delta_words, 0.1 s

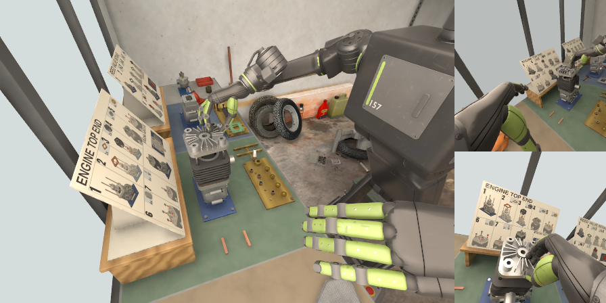R -44 338 498, -25 92 -30, -97 -24 6, 13, tips 16 33 123, 20 65 125, 3 58 125, -12 91 122, -28 106 101. L 163 265 145, -19 86 47, 96 27 -10, 96, tips 8 29 114, 22 -117 119, 4 -118 124, -14 -119 117, -38 -123 85. Base. Camera 623, -3 65 76, 100 4 0

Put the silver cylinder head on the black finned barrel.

R right 3 up 1 near 2 cw 2 close 12t502519493i500489497m501494497r500497500l500500500 L right 0t500500500i500500500r500500500l500499500
